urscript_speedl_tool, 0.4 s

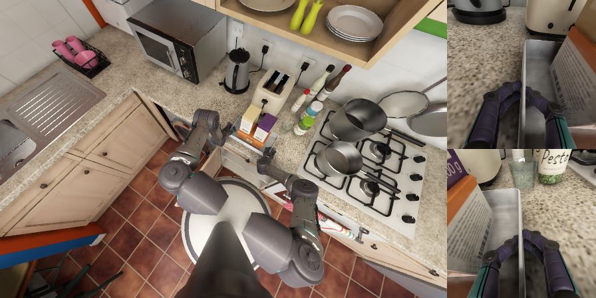R 272 790 309, 46 50 73, 84 1 -54, 0, tips 0 -5 97, 8 5 97, -8 5 97. L 56 790 451, 47 50 72, 84 0 -55, 0, tips 0 7 96, 8 -5 97, -8 -4 97. Camera 1720, 0 93 36, 100 0 0

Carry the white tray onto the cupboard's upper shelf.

speedl(in_tool([0.016, 0.001, -0.008, -0.01, 0.01, 0.00]), a=5) # right
rq_move(255) # right
set_thumb([0.000, 0.009, -0.009]) # right
set_index([0.000, -0.010, -0.008]) # right
set_middle([0.000, -0.011, -0.007]) # right
speedl(in_tool([0.015, 0.000, -0.009, 0.00, 0.00, 0.00]), a=5) # left
rq_move(255) # left
set_thumb([0.000, -0.026, -0.017]) # left
set_index([0.000, 0.022, -0.012]) # left
set_middle([0.000, 0.019, -0.012]) # left
